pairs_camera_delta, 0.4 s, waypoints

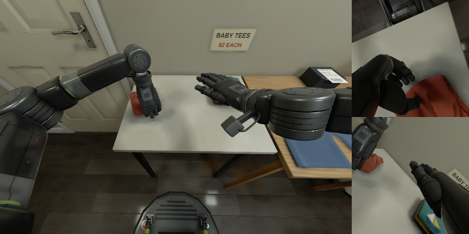R 118 -38 405, -13 30 94, -37 -90 23, 30, tips 56 104 74, 27 143 97, 4 153 102, -18 145 98, -40 123 85. L -130 -39 547, -15 19 97, -31 -94 14, 32, tips 15 -24 125, 21 -70 125, 4 -70 125, -13 -71 122, -27 -73 110. Base. Camera 1238, 0 -59 -81

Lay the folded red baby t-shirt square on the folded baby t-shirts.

R: position x=+0 y=+0 z=+0 thumb thumb_x=+0 thumb_y=+0 thumb_z=+0 index index_x=+0 index_y=+0 index_z=+0 ring ring_x=+0 ring_y=+0 ring_z=+0 little little_x=+0 little_y=+0 little_z=+0 | L: position x=+0 y=+8 z=+14 rotation rx=-1.2 ry=+0.3 rz=-0.2 grip=-1 thumb thumb_x=+0 thumb_y=+0 thumb_z=+0 index index_x=+0 index_y=+2 index_z=+0 middle middle_x=+0 middle_y=+1 middle_z=+0 ring ring_x=+0 ring_y=+1 ring_z=+0 little little_x=+0 little_y=+2 little_z=+0 | base forward=+0 left=+0 turn_left=+0.0
